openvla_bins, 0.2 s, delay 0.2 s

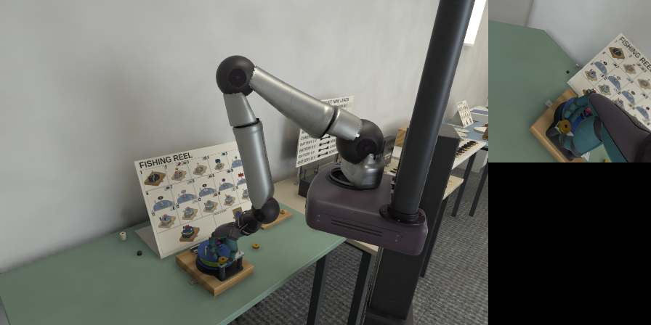R -64 288 993, -9 92 38, -84 -28 47, 30, tips 15 24 124, 23 69 125, 6 69 125, -10 40 66, -22 39 60. Base. Camera 732, 6 -93 -35

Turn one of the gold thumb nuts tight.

127 128 128 132 58 102 79 128 128 128 128 128 128 128 128 128 128 128 128 128 128 128 128 128 128
